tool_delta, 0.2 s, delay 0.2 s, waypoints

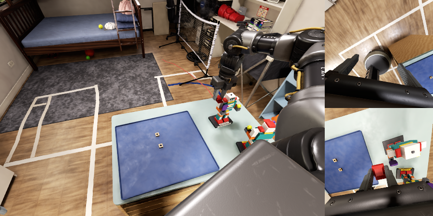R 291 520 587, -1 100 -1, 97 1 25, 31. L -460 479 30, 1 100 0, 46 -1 89, 110. Base. Camera 779, 0 72 70, 100 0 0

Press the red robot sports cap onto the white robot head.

R522592477499500494469 L500501500 B500500499
